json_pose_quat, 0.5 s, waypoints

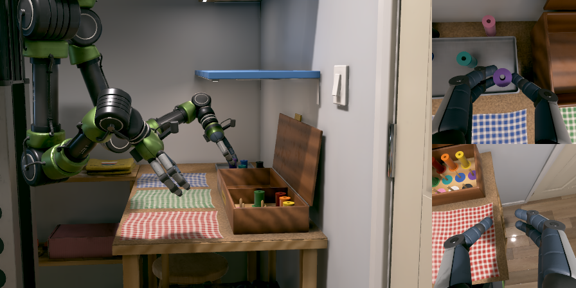R 394 -358 145, 61 -4 -79, -8 -100 -1, 38, tips 0 -29 146, 12 27 146, -12 27 147. L 583 320 80, 51 -7 -86, -14 -99 0, 21, tips 0 19 145, 12 -20 147, -12 -20 147. Base. Camera 383 -1587 410, 7 99 -14, 100 -8 -1
{"right": {"position": [0.394, -0.358, 0.145], "rotation": [0.010, 0.945, -0.039, 0.325], "gripper": 0.038, "thumb": [0.000, -0.029, 0.146], "index": [0.012, 0.027, 0.146], "middle": [-0.012, 0.027, 0.147]}, "left": {"position": [0.583, 0.320, 0.080], "rotation": [0.020, 0.962, -0.066, 0.264], "gripper": 0.021, "thumb": [0.000, 0.019, 0.145], "index": [0.012, -0.020, 0.147], "middle": [-0.012, -0.020, 0.147]}, "base": [0.000, 0.000, 0.000]}

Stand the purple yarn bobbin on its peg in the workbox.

{"left": {"position": [0.603, 0.222, 0.123], "rotation": [0.053, 0.935, -0.155, 0.315], "gripper": 0.007, "thumb": [0.000, 0.007, 0.141], "index": [0.012, -0.010, 0.143], "middle": [-0.012, -0.012, 0.144]}}
